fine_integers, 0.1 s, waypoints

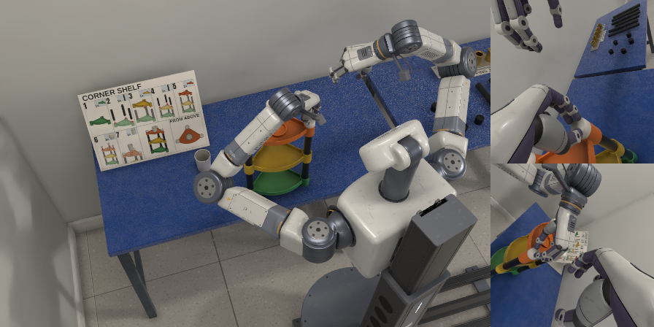R 406 -112 478, 36 0 -93, 34 93 13, 60, tips 15 9 124, 24 84 125, 7 84 125, -10 40 66, -21 39 59. L 411 12 362, 6 -12 -99, -42 90 -13, 12, tips 15 -36 124, 24 -61 126, 6 -64 125, -10 -40 65, -21 -39 59. Base. Camera -434 703 1632, 51 -28 -81, -52 -86 -3
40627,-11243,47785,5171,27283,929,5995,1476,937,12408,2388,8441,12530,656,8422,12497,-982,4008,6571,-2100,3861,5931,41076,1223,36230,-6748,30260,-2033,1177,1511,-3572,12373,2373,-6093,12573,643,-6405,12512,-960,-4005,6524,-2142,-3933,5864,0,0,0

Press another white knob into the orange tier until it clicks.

40950,-11218,47740,5263,27247,929,6007,1480,922,12407,2386,8460,12530,678,8419,12502,-989,4023,6570,-2067,3864,5931,41298,1378,34257,-6608,30378,-1477,0,1521,-4197,12204,2276,-5613,12454,641,-5998,12471,-961,-4006,6321,-2130,-3930,5766,-16,-61,-3
